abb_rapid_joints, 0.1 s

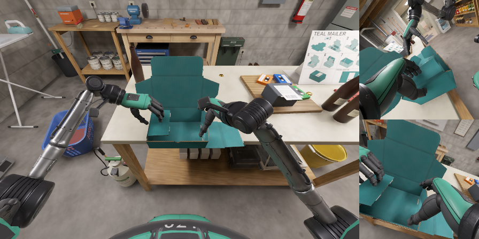R joints 15 29 -25 136 17 -83 53, 430 -79 1020, 15 35 -92, 99 -8 14, 96, tips 15 -12 123, 21 106 124, 4 106 125, -13 107 122, -28 105 102. L joints 31 31 -19 96 91 -86 -61, 453 108 990, 0 -34 -94, 0 94 -34, 46, tips 15 -16 124, 21 -77 126, 4 -78 126, -12 -78 121, -27 -80 109. Torso joints 329. Base. Head 0 45. Camera 101 0 1384, 67 0 -74, 0 -100 0
T_ROB_R: MoveAbsJ [14.8,29.1,-25.4,135.8,17.0,-83.2,53.4], vmax, fine, tool0;
T_ROB_R: g_MoveTo 96.0;
T_ROB_R: Set_thumb [14.9,-12.2,122.8];
T_ROB_R: Set_index [21.2,106.2,124.0];
T_ROB_R: Set_middle [3.9,106.4,125.2];
T_ROB_R: Set_ring [-12.9,107.2,121.7];
T_ROB_R: Set_little [-28.3,104.5,102.1];
T_ROB_L: MoveAbsJ [30.5,31.3,-18.8,95.8,90.7,-85.6,-60.7], vmax, fine, tool0;
T_ROB_L: g_MoveTo 46.0;
T_ROB_L: Set_thumb [15.0,-16.4,124.3];
T_ROB_L: Set_index [20.9,-77.4,125.5];
T_ROB_L: Set_middle [3.7,-77.5,125.6];
T_ROB_L: Set_ring [-12.3,-77.9,121.4];
T_ROB_L: Set_little [-27.2,-79.9,109.2];
Set_torso [328.5];
Set_base [0.0,0.0,0.0];
Set_head [0.1,45.0];

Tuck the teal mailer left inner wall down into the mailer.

T_ROB_R: MoveAbsJ [14.9,29.1,-25.4,135.7,17.1,-83.1,53.3], vmax, fine, tool0;
T_ROB_R: Set_thumb [14.9,-17.2,120.8];
T_ROB_R: Set_index [21.2,112.2,121.0];
T_ROB_R: Set_middle [3.9,109.4,123.2];
T_ROB_R: Set_ring [-12.9,108.2,120.7];
T_ROB_R: Set_little [-27.5,104.4,102.7];
T_ROB_L: MoveAbsJ [30.5,31.3,-19.0,95.6,90.5,-85.6,-60.7], vmax, fine, tool0;
T_ROB_L: g_MoveTo 45.9;
T_ROB_L: Set_thumb [15.0,-16.5,124.3];
T_ROB_L: Set_index [20.9,-77.7,125.6];
T_ROB_L: Set_middle [4.6,-77.5,125.6];
T_ROB_L: Set_ring [-12.3,-78.1,121.5];
T_ROB_L: Set_little [-27.2,-80.0,109.1];
